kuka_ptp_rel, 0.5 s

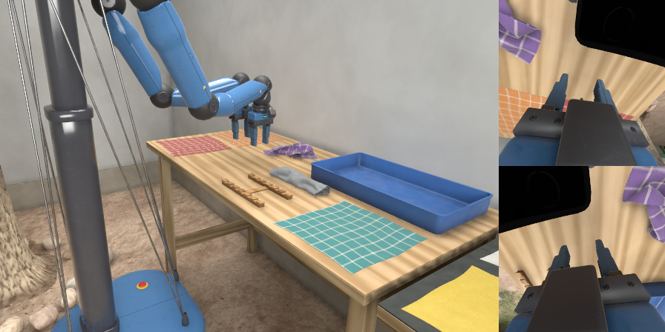R joints -20 24 79 2 -102 -75, 551 -41 96, 0 3 -100, 100 9 0, 50. L joints -16 20 85 2 -104 -69, 541 80 97, 0 -3 -100, -100 -8 0, 50. Torso joints 735. Base. Camera -256 -1210 478, 52 79 -32, 84 -54 1

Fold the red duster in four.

R: PTP_REL {A1 0.27, A2 0.03, A3 -0.10, A4 0.43, A5 -0.09, A6 -0.18}
L: PTP_REL {A1 -0.18, A2 0.04, A3 -0.02, A4 -0.09, A5 -0.03, A6 0.16}
SET_base({forward 3.4, left 91.1, turn_left 0.06})
